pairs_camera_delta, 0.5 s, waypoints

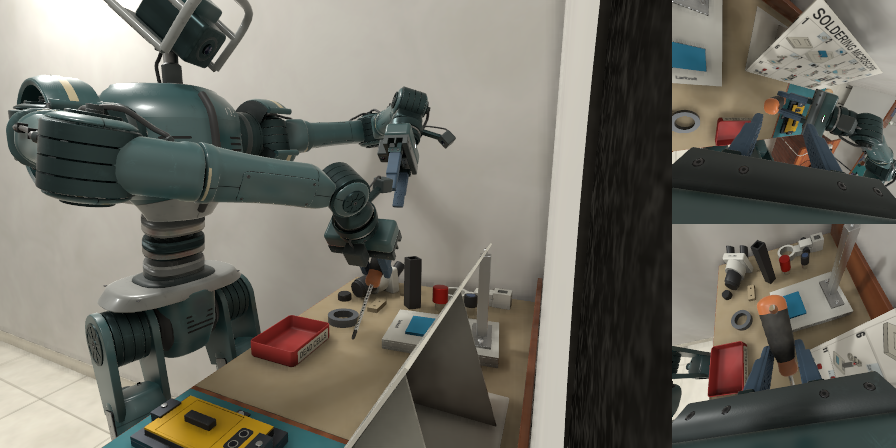R 72 79 715, 30 61 73, 89 9 -44, 30. L 111 -58 760, -20 91 -37, -33 -41 -85, 57. Base. Camera 418, -2 -98 -18

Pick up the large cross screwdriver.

R: position x=+10 y=-51 z=-4 rotation rx=+10.0 ry=-1.6 rz=-7.5 grip=-30 | L: position x=-11 y=+12 z=-11 rotation rx=-1.7 ry=+1.1 rz=+0.8 | base forward=+0 left=+0 turn_left=+0.0
